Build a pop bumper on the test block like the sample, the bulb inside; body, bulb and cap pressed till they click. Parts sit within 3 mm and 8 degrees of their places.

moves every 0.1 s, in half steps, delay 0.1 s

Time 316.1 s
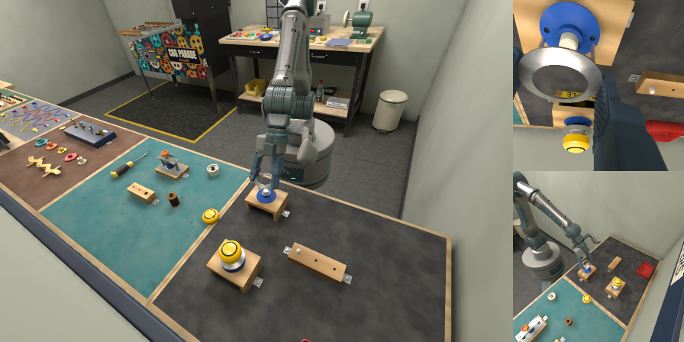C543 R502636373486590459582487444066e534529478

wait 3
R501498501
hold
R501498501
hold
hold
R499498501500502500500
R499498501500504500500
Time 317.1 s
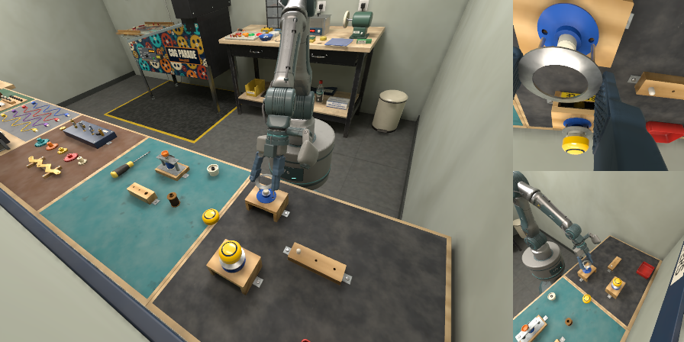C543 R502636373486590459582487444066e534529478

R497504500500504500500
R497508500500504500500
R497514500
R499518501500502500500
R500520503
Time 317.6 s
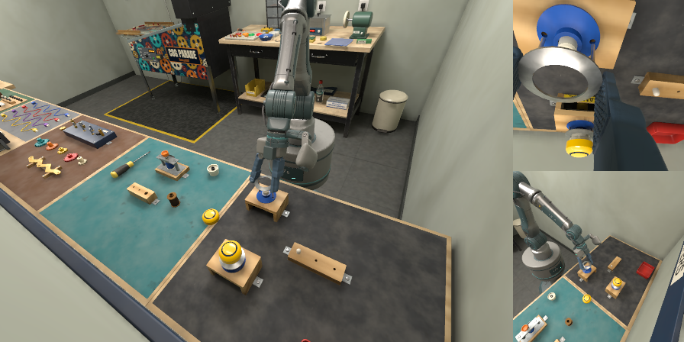C543 R501639372485590459580487442066e533530476

R500516503
R500508503
R500504503
hold
hold
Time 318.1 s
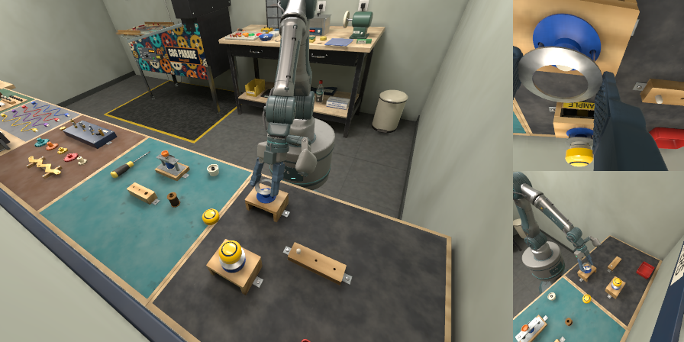C543 R501642372485590459580487442066e533530474

hold
R501502501
R501508501
R500518503
R500524503
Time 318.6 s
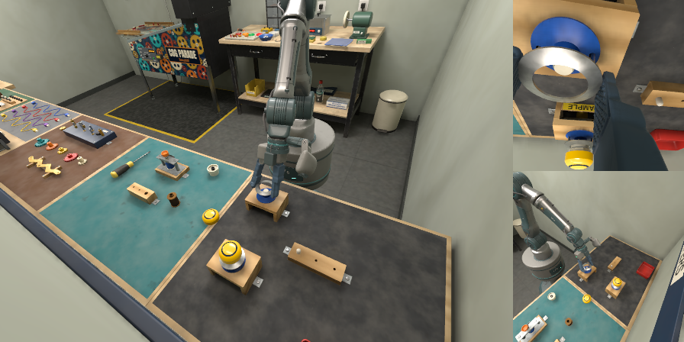C543 R502645372485590459580487442066e533530473

R499522501
R500512500
R500504503
hold
hold
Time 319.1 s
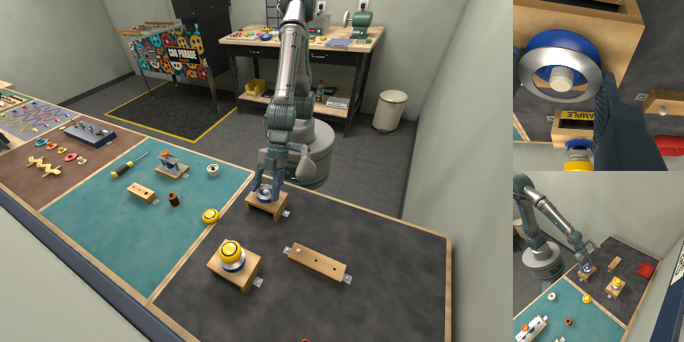C543 R501648372485590459580487442066e532531471

hold
R501498501500500500515
R503498500
hold
hold
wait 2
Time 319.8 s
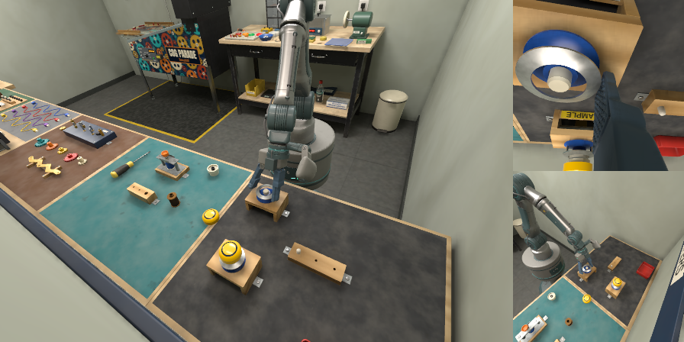C543 R502648372485590459580487442081e532531471

hold
R500490503
R500482506
R501462511
R497446519500502500480
R479442535500506500500
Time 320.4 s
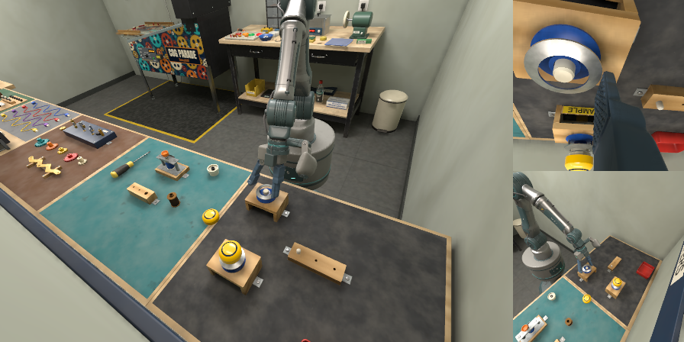C543 R502642374484590459580487441081e533530476

R460450550501510499500
R438470563501514499500
R423486568501518501500
R416496572501518501500
R416498572503518500500
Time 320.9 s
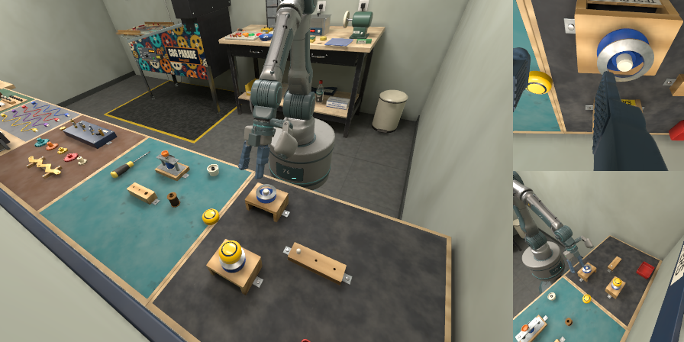C543 R486635389480590462572487432061e535528488

R416500572503520500500
R416504572503520503500
R416514572503520503500
R418528569503520503500
R421542566504518501500
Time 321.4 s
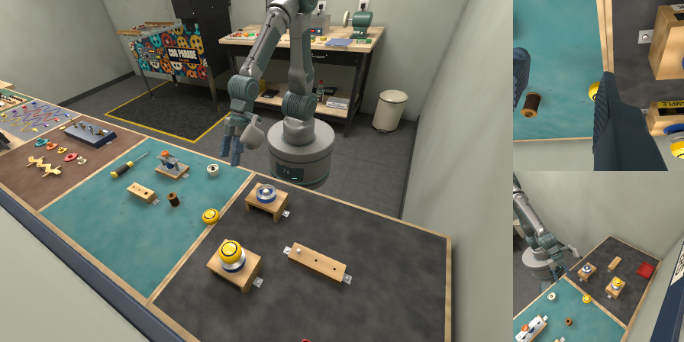C543 R465638407475591467560488421061e534528489

R424548566504518501500
R427548563503516503500
R433546558501516501500
R453534543501512501500
R473520527501508501500
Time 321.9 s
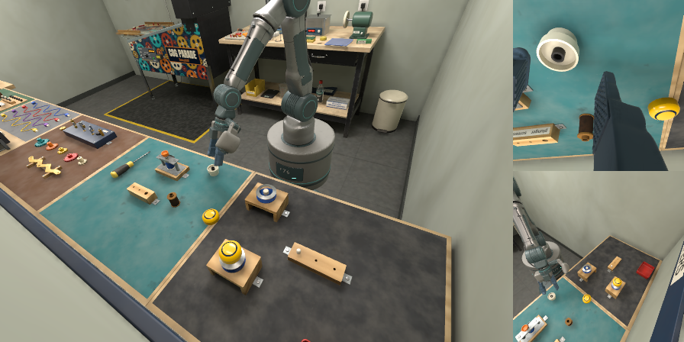C543 R447649422471592472549489413061e525529484

R491506513
hold
hold
hold
hold
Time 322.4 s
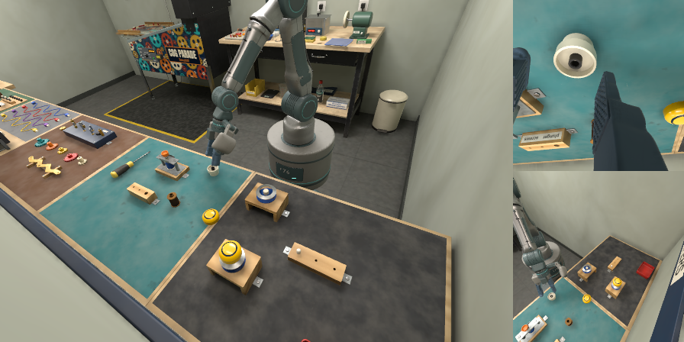C543 R446650423470591473548490413061e524530484

hold
R503498500
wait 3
R500504500
R499512499
R493526496
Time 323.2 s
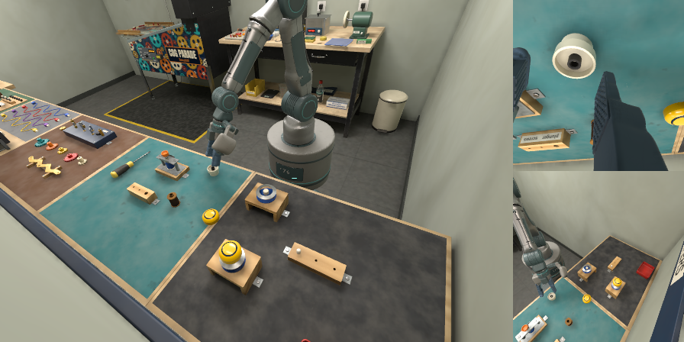C543 R446652423470592473547490413061e523530483

R487534494
R487534494
R490526496
R494518497
R496510499500500503460
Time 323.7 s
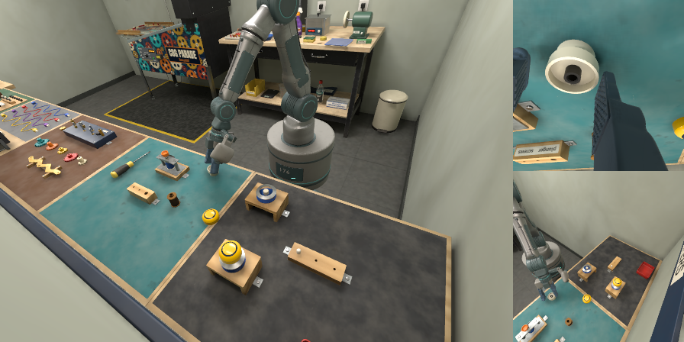C543 R443660421470592473548490413061e516532478

R499506501501500501460
R501502501500500500460
R501498501500500500460
R501498501500500500490
R501498501500500500490
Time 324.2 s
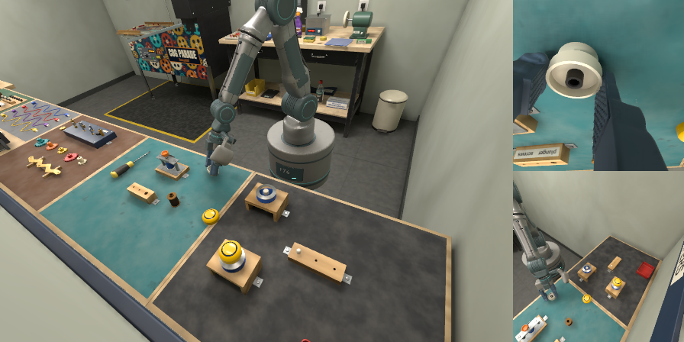C543 R442661421470592474548490413046e515532477

R501498501499500501490
hold
hold
hold
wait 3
R506492497
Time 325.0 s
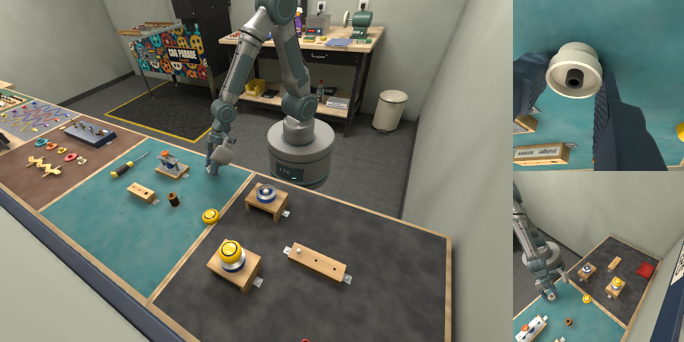C543 R442661421469591473548490413046e515532477

R512482492500498500500
R530460476500494500500
R549442461499490499500
R565432449499486499500
R574432443500484500500
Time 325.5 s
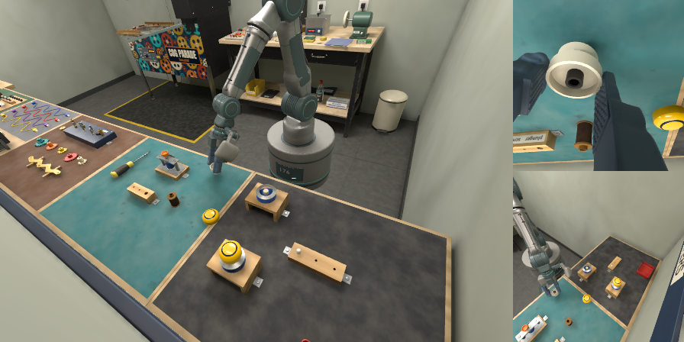C543 R451651414471591471553490416046e524530481

R575432441500484500500
R575434441499486499500
R576438440500484497500
R579442437500484497500
R583458432499482499500
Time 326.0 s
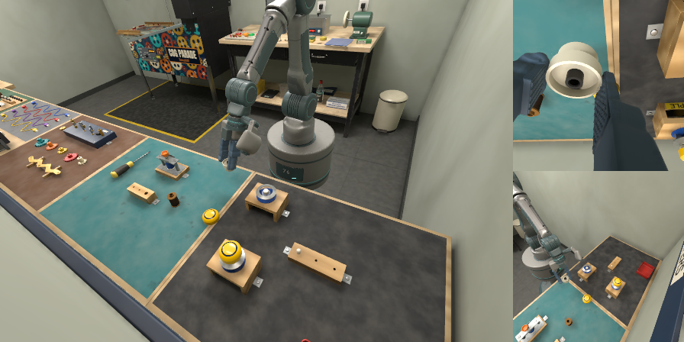C543 R470635398475591469564491423046e533528487

R587476431499482499500
R589496429499482499500
R589508429500482497500
R586516432500482497500
R578522438499484499500
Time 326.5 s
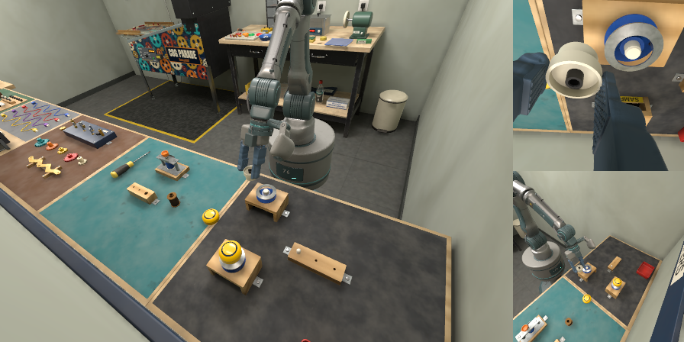C543 R493634378480592465575492435046e534529481

R556518456497488497500
R533512476499492499500
R514504491499496499500
hold
hold
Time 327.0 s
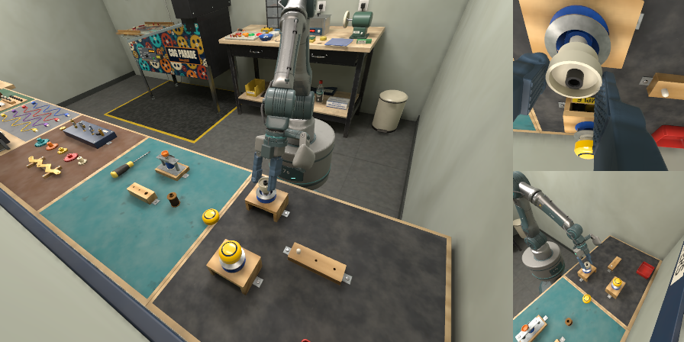C543 R500637373483591463578490439046e533530476

hold
R500498503
hold
R499498504
hold
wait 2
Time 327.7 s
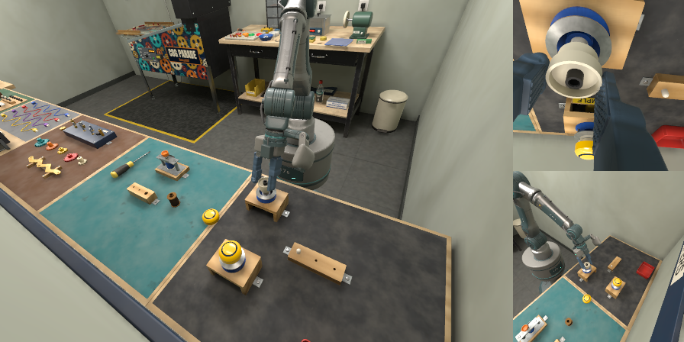C543 R499637374483591463578490439046e533530477

hold
R500498503
R499504504
R497510503
R499518501
R500520500
R501522501
R500522503499500499500
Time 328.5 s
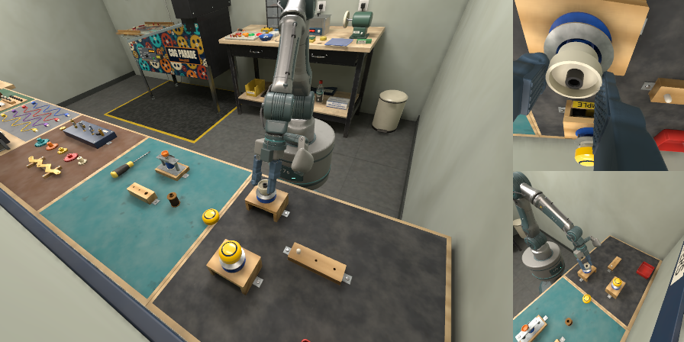C543 R499641374483591463578490439046e533530474

R500522500497500497500
R499524499
R499526499497500494500
R499528499
hold
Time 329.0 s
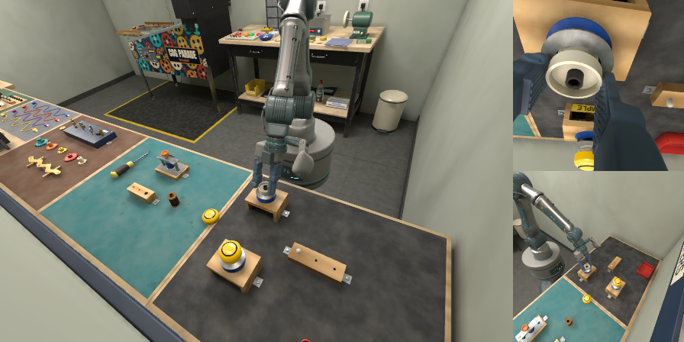C543 R499642374482591463578491438046e532530473

hold
R499526499
R499520499
R500512500498498496500
R499502501500498497500
R500498503
R500494503500500500500
hold
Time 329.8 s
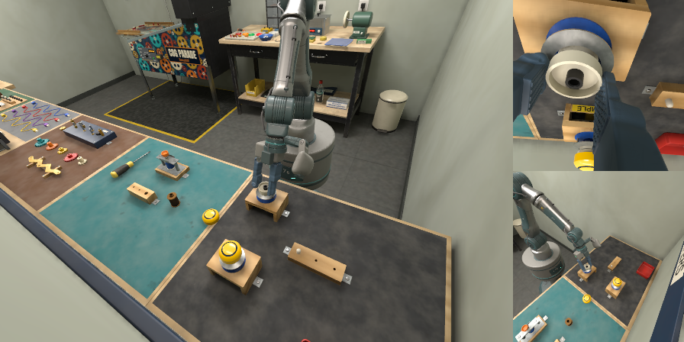C543 R499642374482591464578491439046e533530474

hold
hold
R500494503500500500512
hold
hold
R501494501
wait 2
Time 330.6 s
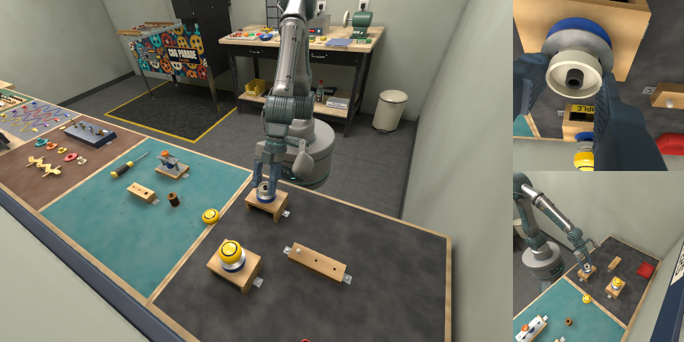C543 R499642374482591464578491439046e533530474

hold
hold
hold
R500492503
R502482504
R507466501499502499500
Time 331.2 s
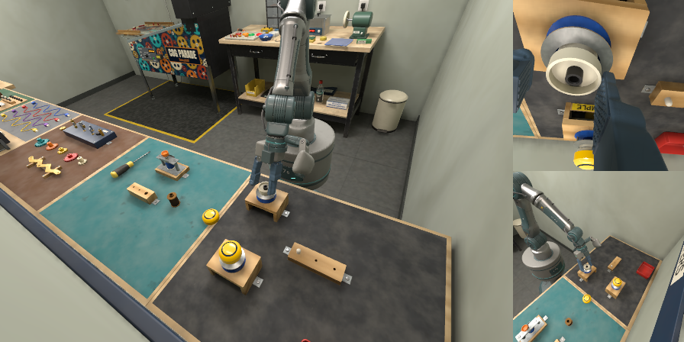C543 R499640374482591464578491439058e533530475

R512458489498506496460
R522464461497514489460
R531484431496524483460
R537510409498528479460
R539528403498530479480
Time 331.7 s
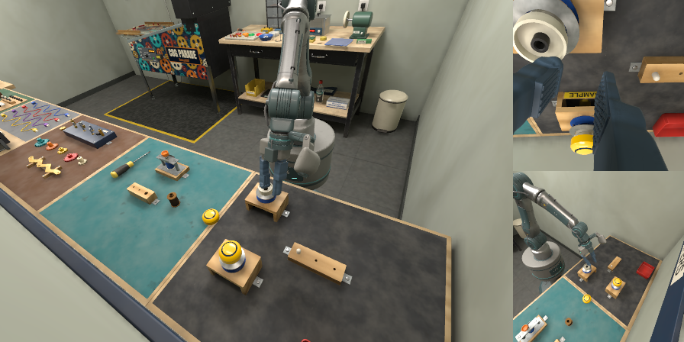C543 R505635361486592464567482428018e533532467

R541540405495530479500
R539546406493528481500
R537550412493528481500
R533548416495526482500
R524534441495518487500
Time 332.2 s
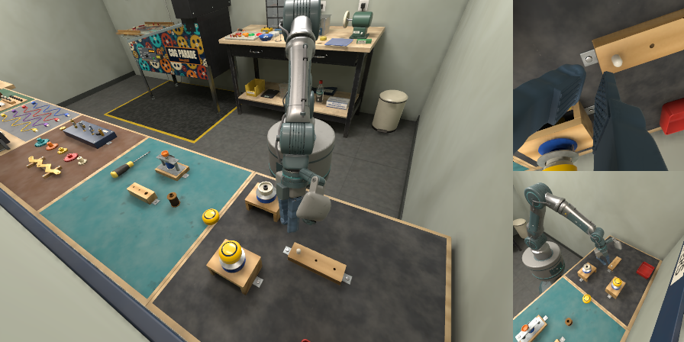C543 R515648337493593464542470414014e531542443

R514518467497510492500
R505504488496504496500
hold
hold
hold
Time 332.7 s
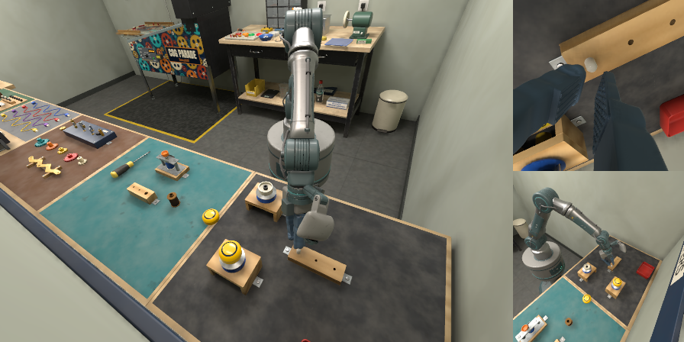C543 R517651332495593463537467413014e531544439

hold
hold
R497496503
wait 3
R499506499
R498518496
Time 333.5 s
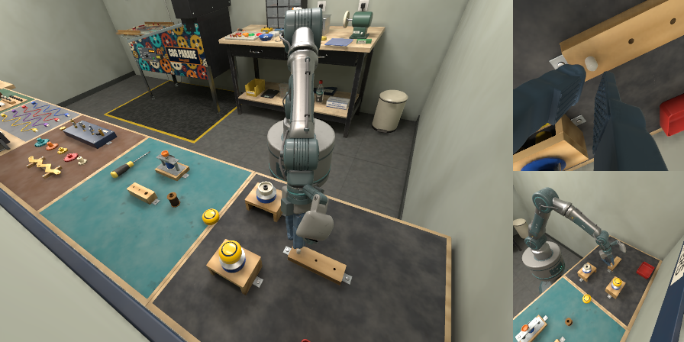C543 R516651332495593462537467413014e531544439

R497532492
R497536492
R495528493
R497516497
hold
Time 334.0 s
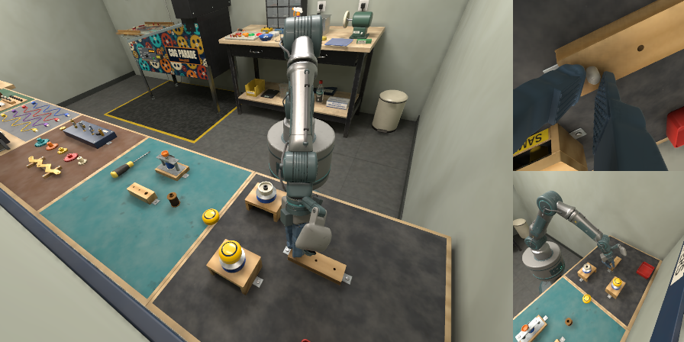C543 R516659329495593463537467413014e531548434

R499500501
R499498501500500500495
hold
hold
hold
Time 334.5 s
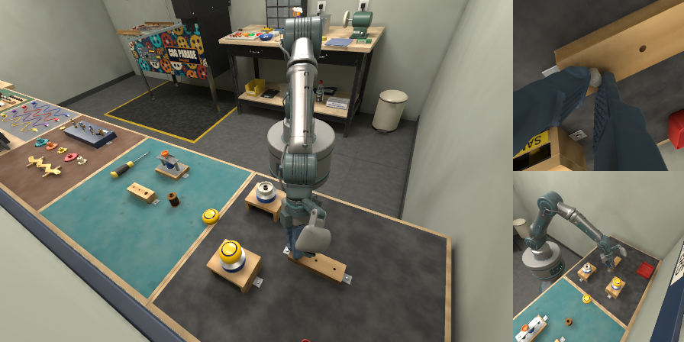C543 R515659329495593463537467413010e530548434

hold
hold
R500492503
R499482504
R494462513500502500500
R487446526500504500500
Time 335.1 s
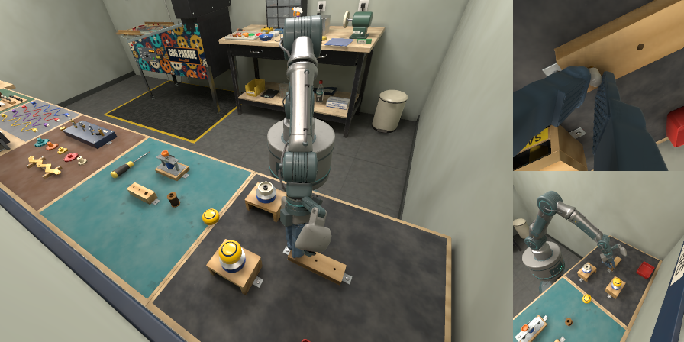C543 R515654331494593463536467413010e531547436

R477434549500506500500
R469434569500508500500
R464434578500510500500
R463436580500512500500
R462440581500512500500
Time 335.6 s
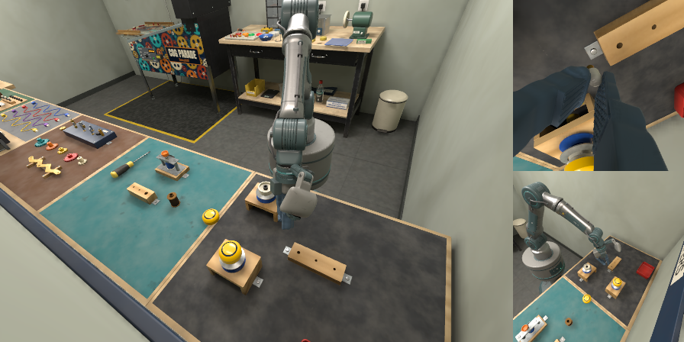C543 R508640346492592463530467411010e530537454

R460446585500510500500
R459464590501510501500
R456482593503512500500
R459498590503512500500
R462506581501512501500
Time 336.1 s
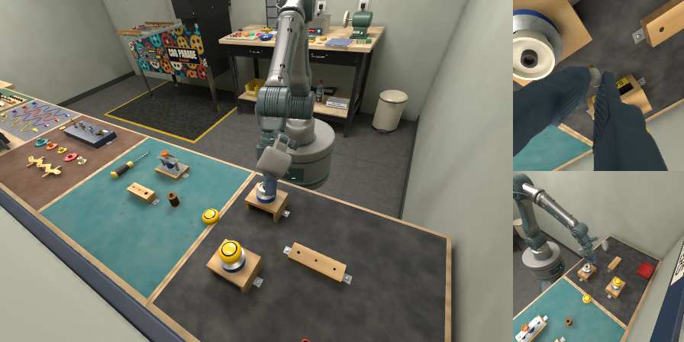C543 R497632369488592464520467408010e532530474

R475508558501508501500
R486504533
R495502514501502501500
hold
hold
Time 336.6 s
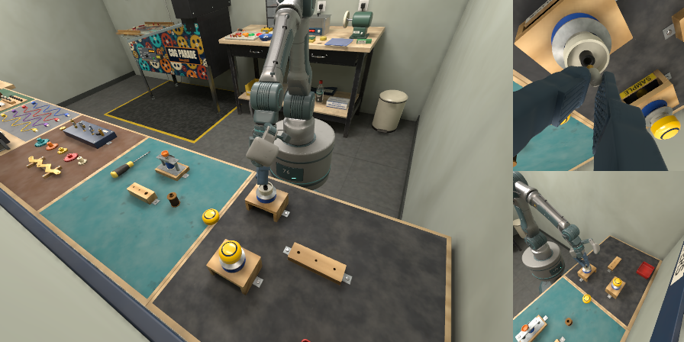C543 R494634377486592465517467407010e533529479

hold
hold
hold
R501498501
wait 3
R501498501499500499500
R500500500
R499506501
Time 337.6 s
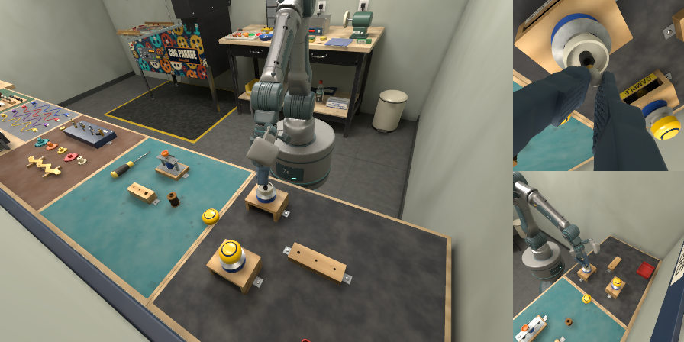C543 R494634377486592464517467407010e533529479

R500510503497500500500
R500514503
R500514503
R501512501
R501506501
